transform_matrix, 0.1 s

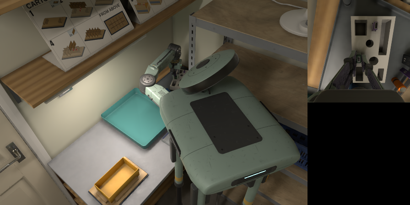R 818 -123 61, 8 -6 -100, -62 -79 0, 12. Base. Camera -563 380 1300, 68 -15 -71, -30 -95 -9
matrix: 0.782 -0.618 0.078 0.818 -0.615 -0.786 -0.058 -0.123 0.098 -0.003 -0.995 0.061; gripper: 0.012
base: 0.000 0.000 0.000

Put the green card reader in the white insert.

matrix: 0.782 -0.618 0.078 0.818 -0.616 -0.786 -0.058 -0.123 0.098 -0.003 -0.995 0.059; gripper: 0.027
